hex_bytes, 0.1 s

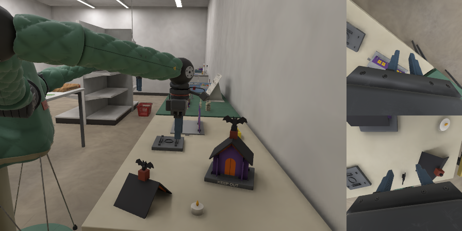R 24 252 795, -1 100 0, -12 0 -99, 60. L -202 188 1442, 0 100 0, -37 0 93, 26. Camera 435, 0 24 97, 100 -2 0

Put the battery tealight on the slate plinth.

8758E089C800813886736800802800800800800C2C
